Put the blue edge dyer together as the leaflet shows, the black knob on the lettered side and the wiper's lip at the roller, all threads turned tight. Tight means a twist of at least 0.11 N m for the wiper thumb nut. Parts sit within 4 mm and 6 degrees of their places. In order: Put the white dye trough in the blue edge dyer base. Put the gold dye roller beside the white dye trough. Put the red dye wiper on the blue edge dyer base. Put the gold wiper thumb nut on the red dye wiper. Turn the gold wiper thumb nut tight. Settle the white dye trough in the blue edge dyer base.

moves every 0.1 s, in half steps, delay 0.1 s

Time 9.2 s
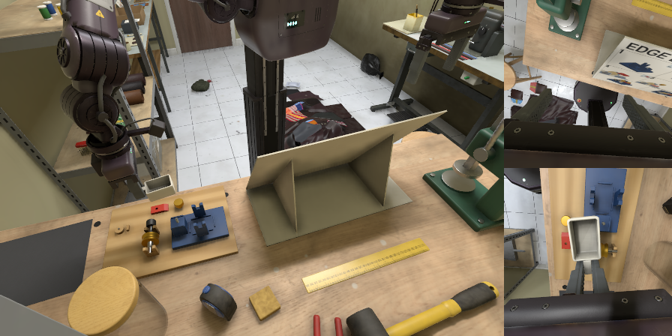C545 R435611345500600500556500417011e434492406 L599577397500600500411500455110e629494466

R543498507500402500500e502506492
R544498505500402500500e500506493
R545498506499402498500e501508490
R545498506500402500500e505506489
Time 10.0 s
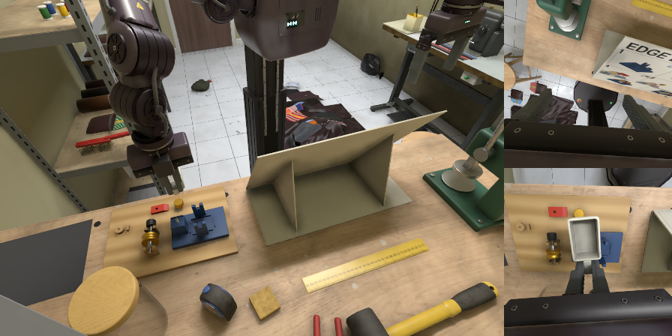C545 R453611346500600500590500544011e435493404 L599577397500600500411500455110e629494466

R545498506500402500500e511506483
R543498507502402499500e511508483
R542496506502406499500e513504484
R539498505500412500500e513504484
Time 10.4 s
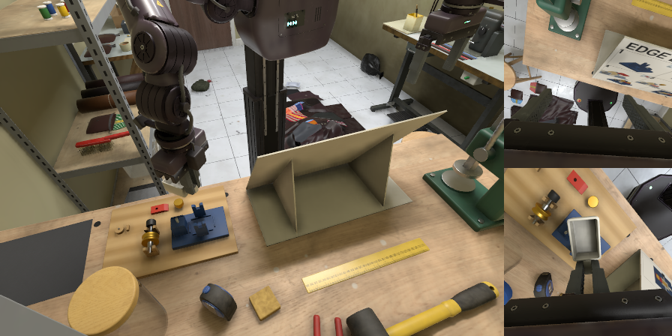C545 R464611346500600501526499597011e437494401 L599577397500600500411500455110e629494466

R532502505499428498500e511506483
R522512505499452498500e505514482
R512530504500472500500e503524476
R504550502500488500500e505532468
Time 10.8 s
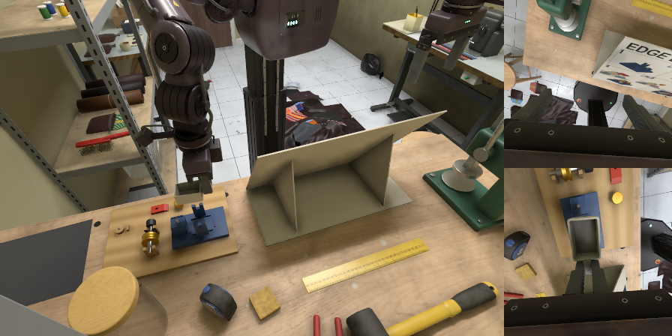C545 R471613347500600500479500598011e438497397 L599577398500600500411500455110e629494466

R501552502e508530468
R499540503e508524476
R501522504
R501506504
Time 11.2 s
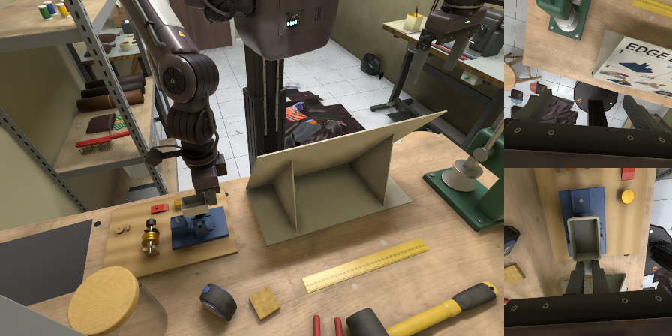C545 R471623347500600501476499597011e439501393 L599577397500600500411500455110e629494466

hold
hold
hold
R501498502
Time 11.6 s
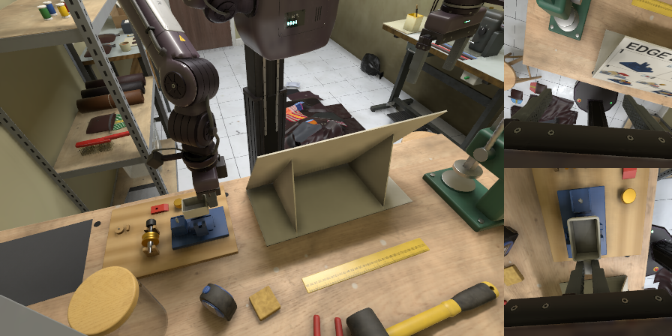C545 R471624347500600500476500597011e438502393 L599577398500600500411500455110e629494466

hold
R503500501
hold
R501498502
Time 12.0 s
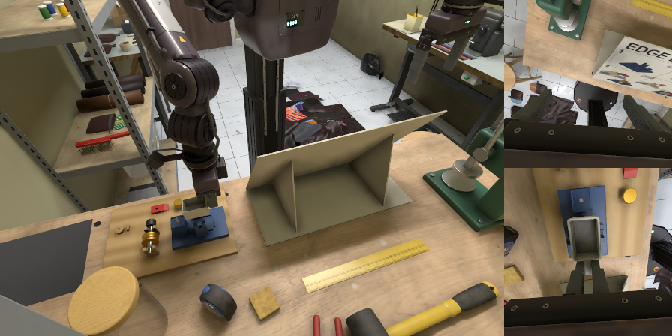C545 R471624346500600500476500597011e439502392 L599577397500600500411500455110e629494466

hold
hold
R499482503
R499462503499500503500
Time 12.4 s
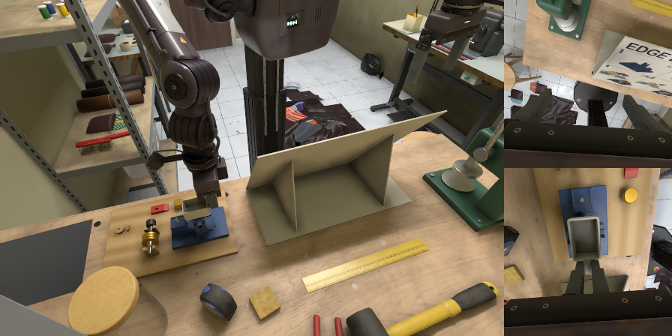C545 R471623346500600500476500597011e439502393 L599577397500600500411500455110e629494466

R501434504499500506500
R501414504498500511500
R499412506494500523500e525462517
R499426503493500536500e538476496
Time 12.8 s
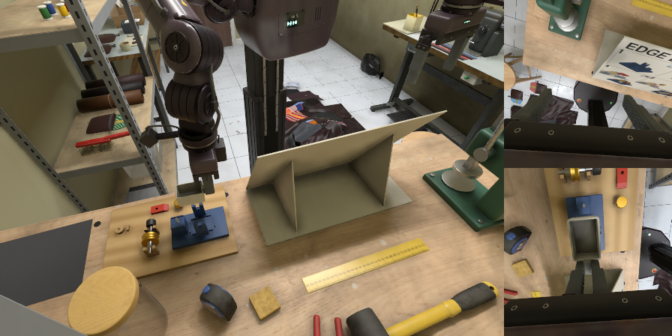C545 R471609346494600498476500597011e440495398 L599577398500600500411500455110e629494466

R498460501491500542500e555492471
R500498500491500542500e562512452
R501538502493500529500e543538445
R499566503495500515500e517560446
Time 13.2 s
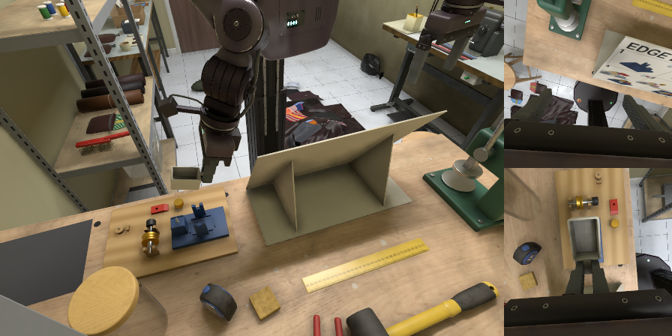C545 R471604346465593492476500597011e449493394 L600577398500600500411500455110e629494466

R498582504e509564451
R498582504e514554460
R499562503e517538472
R499538503
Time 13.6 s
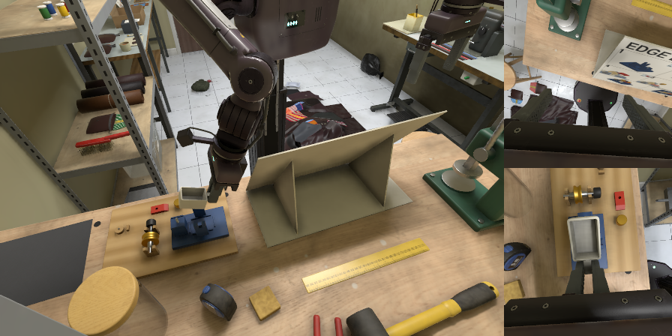C545 R470622346462592491476500597011e452507383 L599577398500600500411500455110e629494466

R501516502499500503500
hold
hold
R499498503
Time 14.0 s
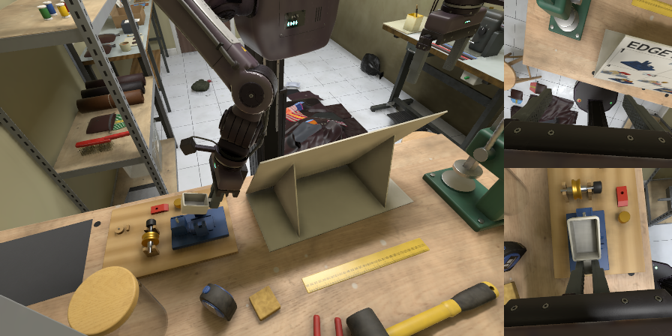C545 R470625346462592490476500597011e453508382 L599577398500600500411500455110e629494466

R499500503
R499508503
R498516501
R497530502
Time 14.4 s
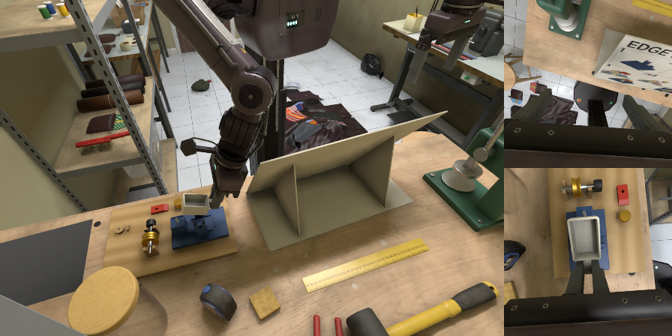C545 R471626347462592490475500597011e453508382 L599577398500600500411500455110e629494466

R498542501
R501544502
R499538503
R499528503
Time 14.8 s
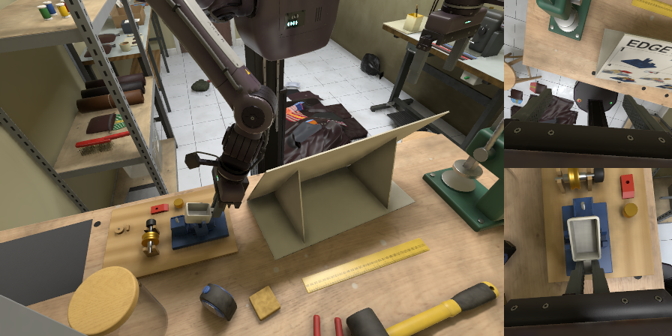C545 R470636346461592491476500597011e457514378 L599577397500600500411500455110e629494466

R501520504
R499512503
R498508501
hold
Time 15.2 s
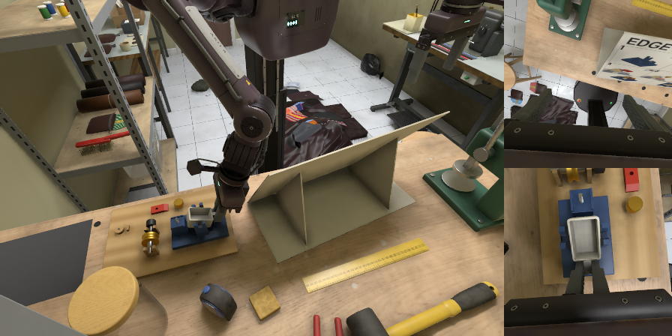C545 R470639347463592490475500597011e458516377 L599577398500600500411500455110e629494466

hold
R498500501
hold
hold
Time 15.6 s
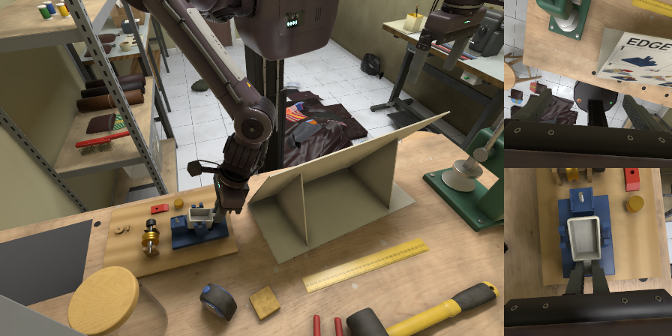C545 R470640346462592490475500597011e458516377 L599577397500600500411500455110e629494466

hold
R499498503501502502527
hold
hold
hold
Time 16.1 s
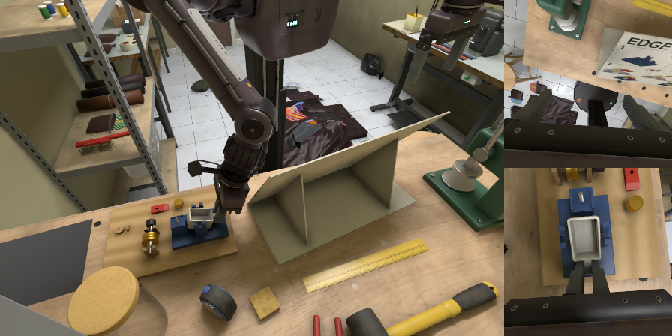C545 R470640346462592491476500597018e458516377 L599577398500600500411500455110e629494466

hold
hold
hold
hold
R499490503
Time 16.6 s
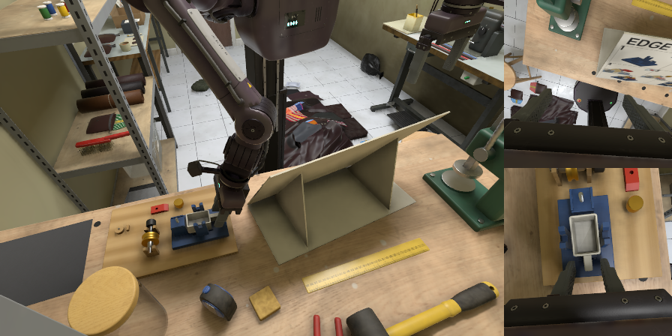C545 R470640346462592491476500597038e458516377 L599577398500600500411500455110e629494466

R499476503
R499450503
R499422503e478462522
R499404503e474454529
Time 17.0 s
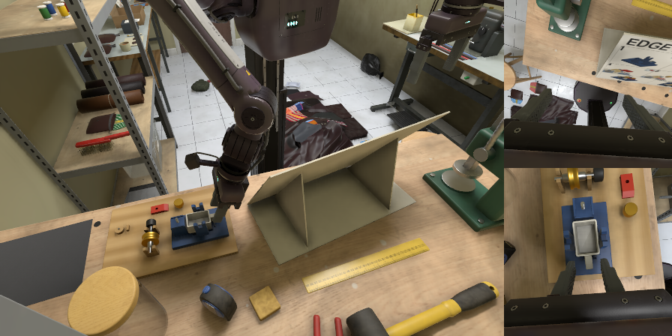C545 R470629346462592491476500597038e455510380 L599577397500600500411500455110e629494466

R499398503e474452534
R497396502
R494398502500500500500
R481416496502500496500
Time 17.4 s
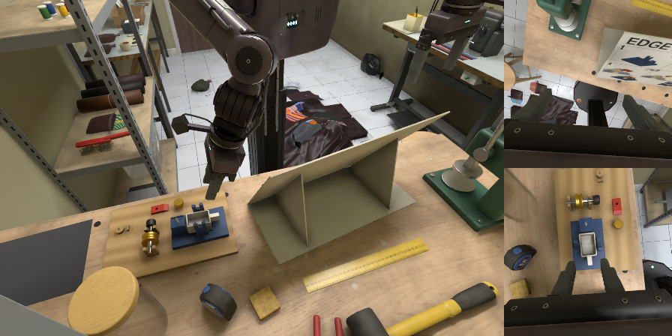C545 R470609346462592491476500597038e449502387 L599577398500600500411500455110e629494466

R456446488504500488500
R429490480504500481500e440504537
R406534471507500474500e434526531
R394568467507500471500
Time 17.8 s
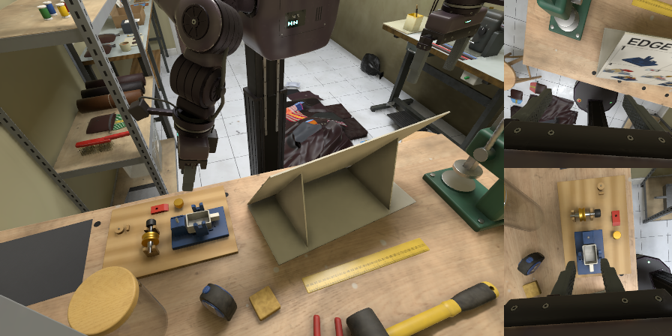C545 R458602342473596493476500597038e437499396 L600577398500600500411500455110e629494466

R391590466506500470500
R404596470506500472500
R424594478505500478500
R449576488501500487500
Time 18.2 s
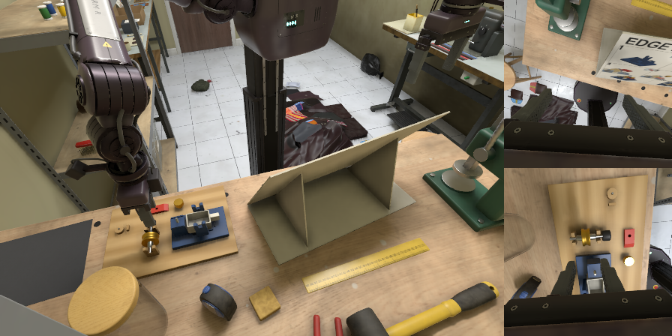C545 R434625334497600500476499597038e423516398 L599577397500600500411500455110e629494466

R476550497499500496500
R494524502499500498500
R499506503
hold
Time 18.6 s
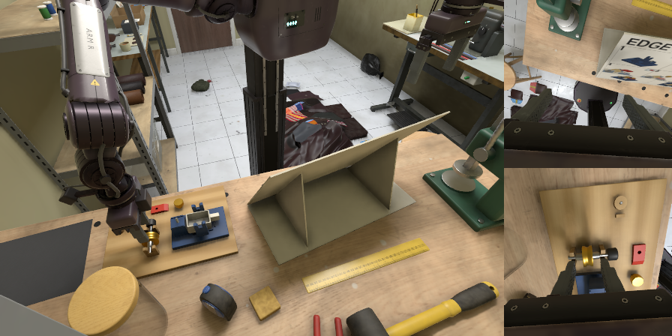C545 R431632333500600500476500597038e424520396 L600577398500600500411500455110e629494466

hold
hold
hold
hold
hold
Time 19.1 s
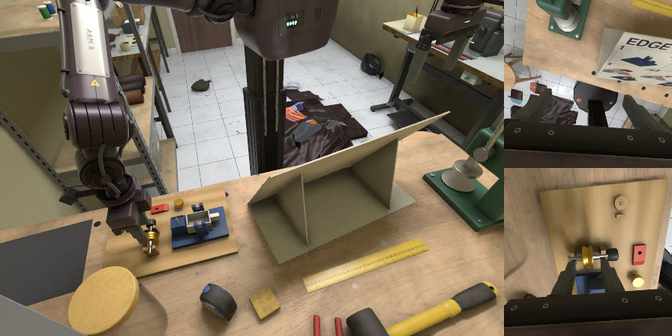C545 R431632333500600500476500597038e424520396 L599577397500600500411500455110e629494466

R501496504
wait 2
R501506504
R501514504
R501520504
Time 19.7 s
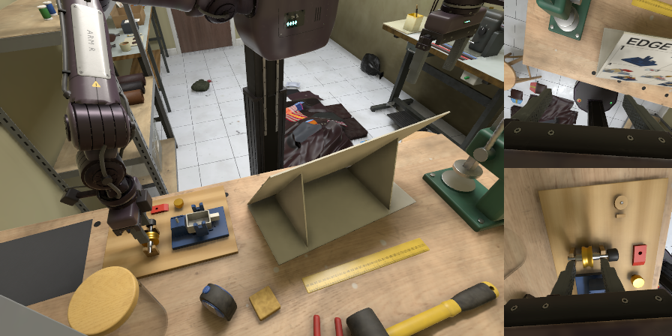C545 R431634333500600500476500597038e424520396 L599577398500600500411500455110e629494466

R501520504
R501514504
R501508502
hold
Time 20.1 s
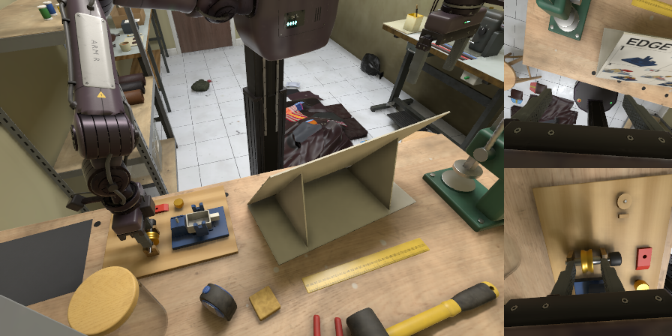C545 R431638333499600500476500597038e424522394 L599577397500600500411500455110e629494466

hold
hold
R501498504500500500462
hold
hold
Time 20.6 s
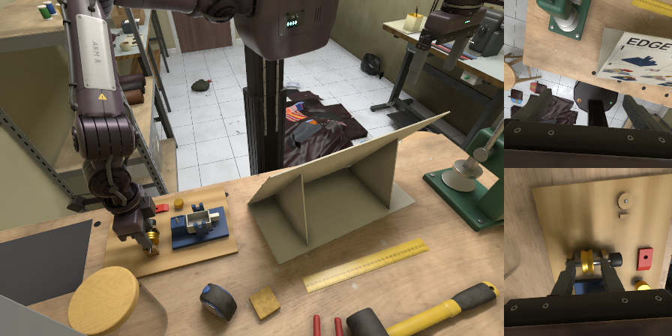C545 R431638333500600500476500597038e425522394 L599577397500600500411500455110e629494466

hold
hold
R501496504
hold
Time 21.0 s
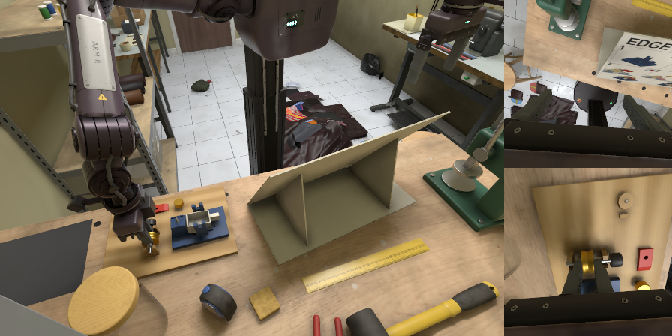C545 R431638333500600500476500597018e425522394 L599577397500600500411500455110e629494466

hold
R501488504
R501476504
R502456503
R503430505e490480518
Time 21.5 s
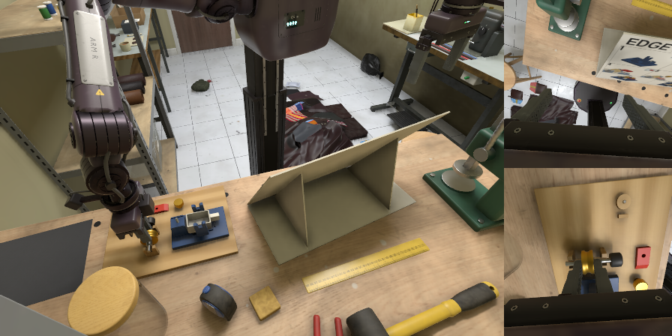C545 R431634333500600500476500597018e424520396 L599577397500600500411500455110e629494466

R513424508e492476520
R529436515e498474516
R553456523
R579478532
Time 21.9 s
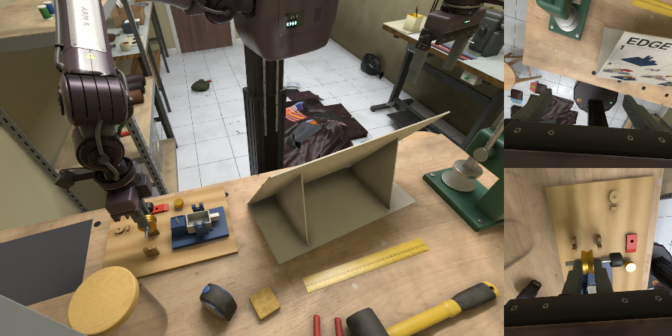C545 R435621335500600500476500597018e422516400 L599577398500600500411500455110e629495466

R591492536
R591496536
R576500532
R553508523
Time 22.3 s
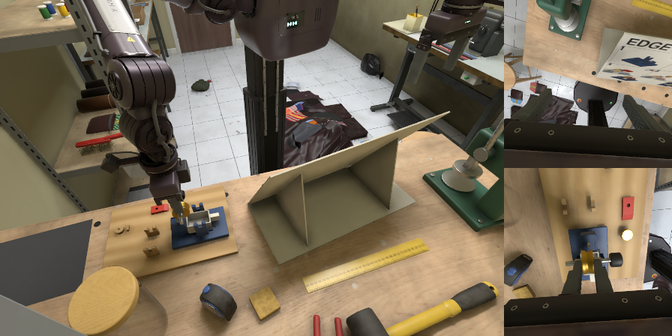C545 R456620342499600500476500597018e424513399 L599577397500600500411500455110e629495466

R530516513
R513520508
R501516504
R499504503499500498500
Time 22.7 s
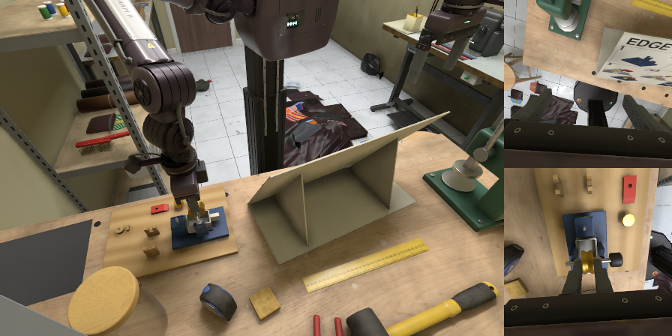C545 R460625344499600500476499597018e425514397 L599577397500600500411500455110e629495466

hold
hold
hold
R501504504
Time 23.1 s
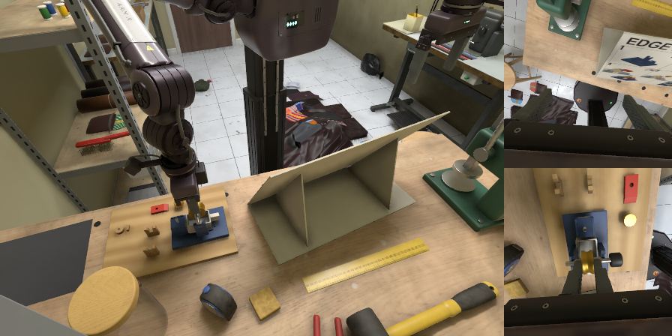C545 R460625344500600500476500597018e425515397 L599577398500600500411500455110e629495466

R499510503
R499514503
R502516503
R501514504
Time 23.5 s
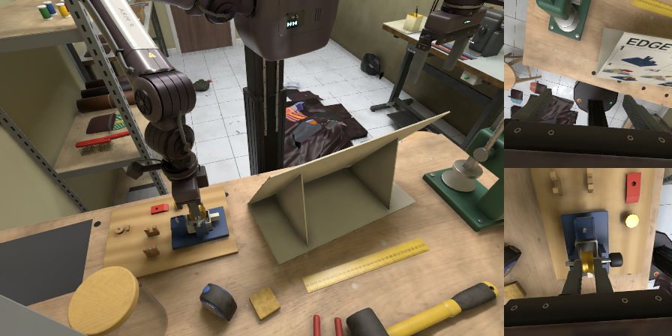C545 R460628344500600500476500597018e426515396 L599577397500600500411500455110e629495466

R501510504
hold
R499498503
hold
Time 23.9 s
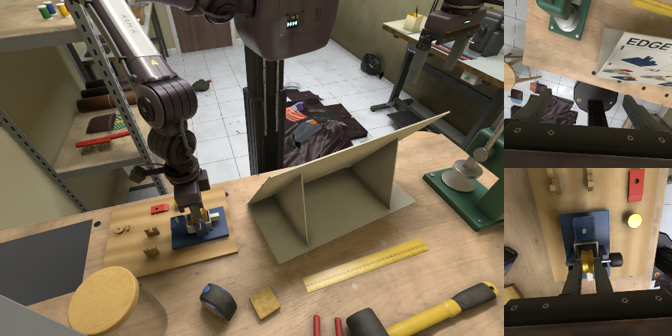C545 R460631344500600500476500597018e426516395 L599577397500600500411500455110e629495466

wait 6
R499498503500500500526
hold
hold
hold
hold
hold
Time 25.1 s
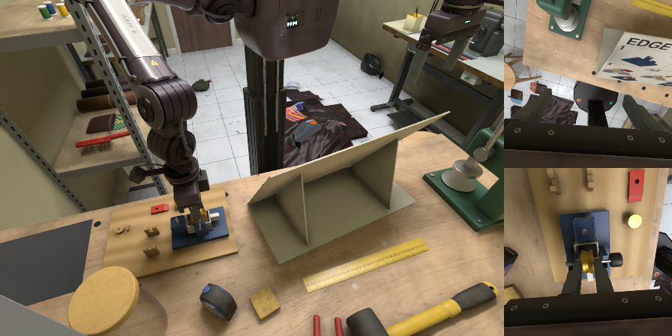C545 R460631344500600500476500597033e426516395 L599577397500600500411500455110e629495466

R501498504
hold
R501490504
R499476503
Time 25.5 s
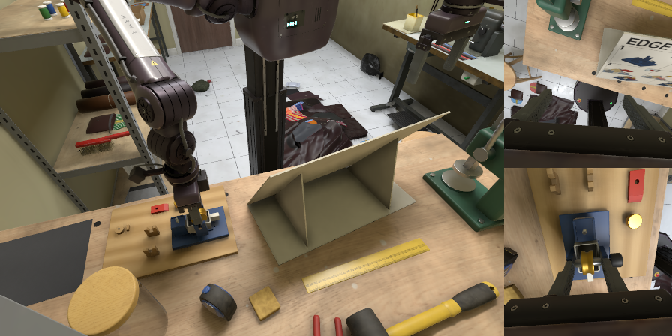C545 R460631344500600500476500597044e426516395 L599577397500600500411500455110e629495466

R496464505
R493458507
R475468516e478502524
R450490526
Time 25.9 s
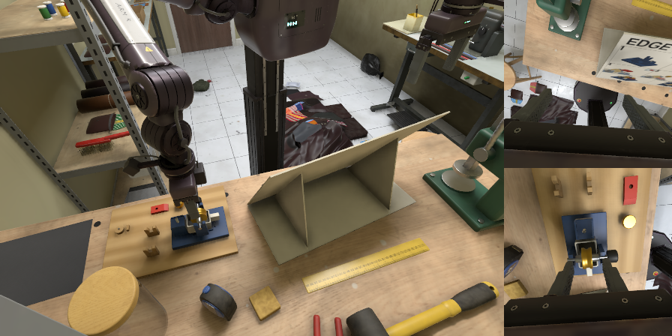C545 R459624344500600500476500597044e424514398 L599577397500600500411500455110e629495466

R428516536
R414538544e480492532
R409550548e497472521
R408554546499498503500
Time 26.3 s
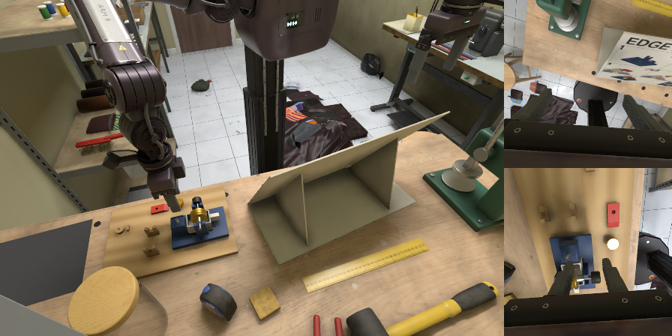C545 R442629352501600500476500597044e417514408 L599577397500600500411500455110e629494466

R423552539
R447536528
R470520517
R489506509
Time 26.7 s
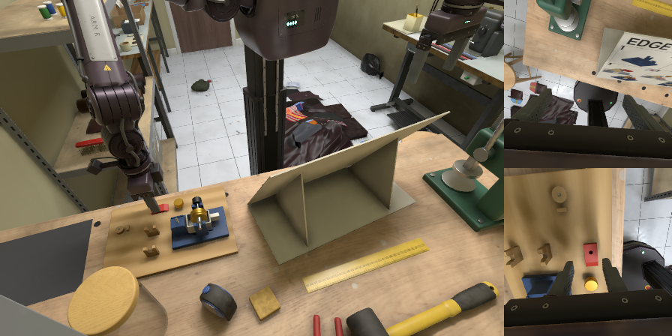C545 R427639359500600500475500597044e416514409 L599577397500600500411500455110e629494466

R499500506500500500500
hold
hold
hold
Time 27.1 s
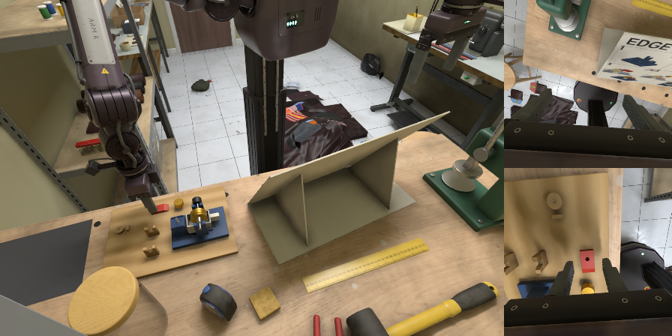C545 R427640359500600500475500597044e416514410 L599577397500600500411500455110e629494466

R502506503
R504516502
R504522502
R502524503
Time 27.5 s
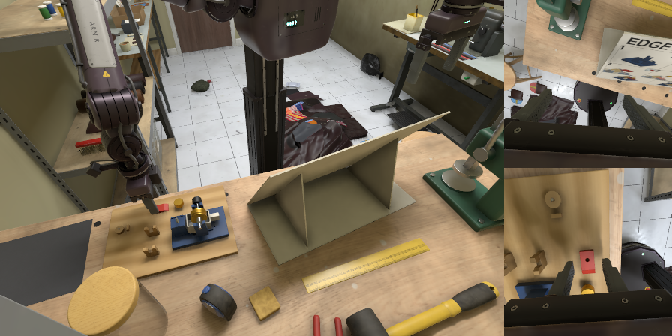C545 R427642359500600500475500597044e415515409 L599577398500600500411500455110e629494466

R501518504
R499508503
R499502503
hold
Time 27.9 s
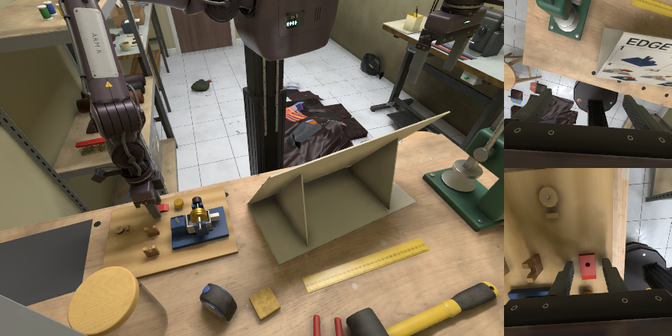C545 R427646359500600500475500597044e415519408 L599577397500600500411500455110e629494466

R502498503
hold
hold
hold
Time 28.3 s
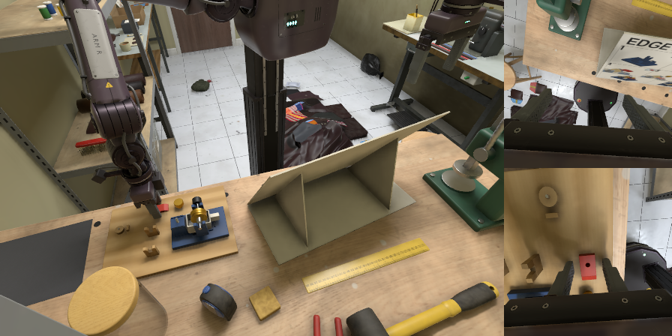C545 R427646359500600500475500597044e415520408 L599577397500600500411500455110e629494466

R499498503500500500460
R499498503500500500460
R501498504500500500460
R501496504500500500460
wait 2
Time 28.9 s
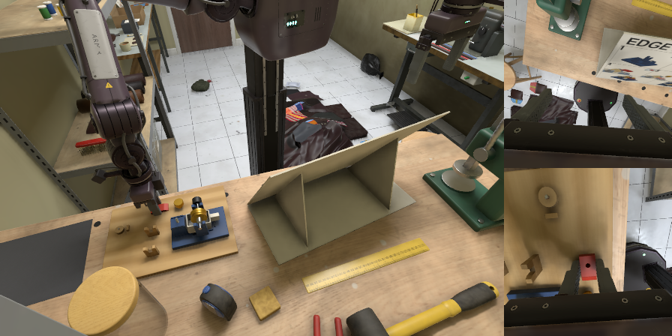C545 R427646359500600501475499597024e415519408 L599577397500600500411500455110e629494466

R501492502
R501480502
R508458497
R519434490
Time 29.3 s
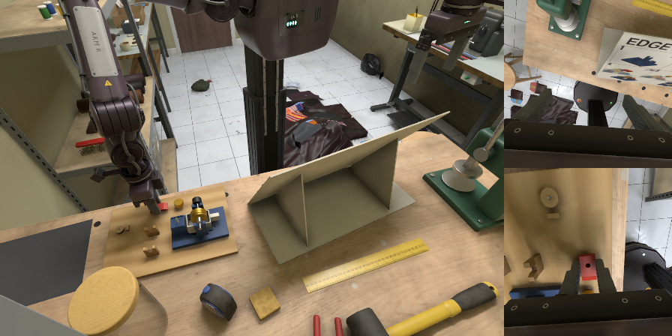C545 R427643359500600501475499597024e415516409 L599577397500600500411500455110e629494466

R536420474
R555422457
R566438447500502500500
R568462443
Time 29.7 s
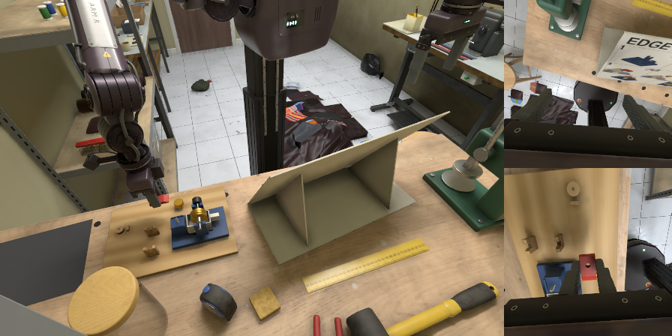C545 R437627351500600500475500597024e418512407 L599577398500600500411500455110e629494466

R556484451
R541500468
R525510484
R511516495
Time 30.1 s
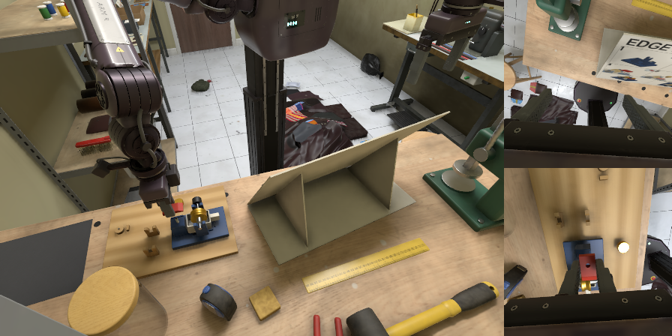C545 R447624342500600501476499597024e422515401 L599577397500600500411500455110e629494466

R503514501
R501506504
hold
hold
